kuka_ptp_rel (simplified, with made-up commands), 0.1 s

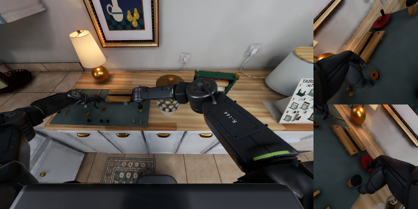R joints 81 -5 -114 63 52 -49 75, 579 105 103, 0 0 -100, 96 29 0, 31, tips 13 9 104, 13 69 105, 6 36 62, -8 33 55, -17 33 50. L joints 66 54 -96 54 126 -31 -50, 596 396 64, 0 0 -100, -90 44 0, 28, tips 13 -11 105, 13 -67 105, 5 -37 63, -8 -34 56, -18 -33 50. Torso joints 912. Base. Head 0 52. Camera 130 -26 662, 61 1 -79, 0 -100 -2

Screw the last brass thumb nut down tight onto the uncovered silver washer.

R: PTP_REL {A1 0.02, A2 0.04, A3 0.00, A4 0.07, A5 -0.02, A6 0.00, A7 0.04}
R: GRIP(31.5)
L: PTP_REL {A1 0.04, A2 0.02, A3 -0.05, A4 0.08, A5 -0.05, A6 0.04, A7 0.08}
L: GRIP(28.3)
